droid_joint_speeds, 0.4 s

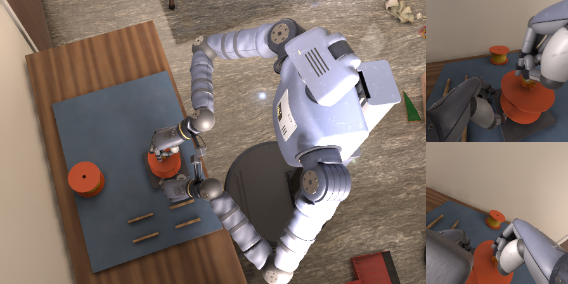R joints 49 27 -72 120 6 -86 82, 510 -8 941, 28 20 -94, 96 -3 28, 0, tips 21 44 81, 17 47 124, 6 43 74, -10 40 66, -22 38 59. L joints 27 36 -56 118 13 -60 89, 487 41 860, 10 -56 -82, -98 -18 0, 24, tips 15 -20 125, 15 -74 125, 6 -44 74, -10 -40 66, -21 -39 59. Torso joints 713. Base. Camera 430 505 2355, -7 -36 -93, -99 16 1

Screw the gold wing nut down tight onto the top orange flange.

[-0.01, 0.00, -0.01, 0.01, -0.02, 0.00, 0.01, 1.00, 0.000, 0.000, 0.000, 0.000, 0.000, 0.000, 0.000, 0.000, 0.000, 0.000, 0.000, 0.000, 0.000, 0.000, 0.000, 0.00, 0.00, 0.00, 0.01, -0.01, -0.01, 0.00, 0.76, 0.000, 0.000, 0.000, 0.000, 0.000, 0.000, 0.000, 0.000, 0.000, 0.000, 0.000, 0.000, 0.000, 0.000, 0.000, 0.000, 0.000, 0.000, 0.000]
